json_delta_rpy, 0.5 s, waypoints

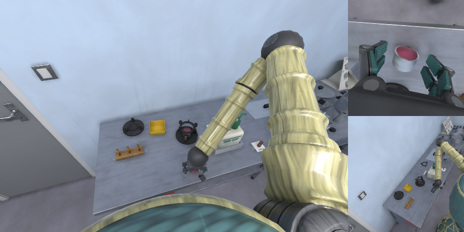R 431 -254 61, 20 -12 -97, 30 95 -6, 86. Base. Head -20 46. Camera 126 -28 844, 66 -23 -71, -34 -94 0

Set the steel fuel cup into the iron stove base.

{"arm": {"position": {"x": -5.6, "y": 1.0, "z": -29.7}, "rotation": {"roll": 0.0, "pitch": 0.0, "yaw": -0.3}}, "base": {"forward": -0.1, "left": 0.0, "turn_left": 0.0}}
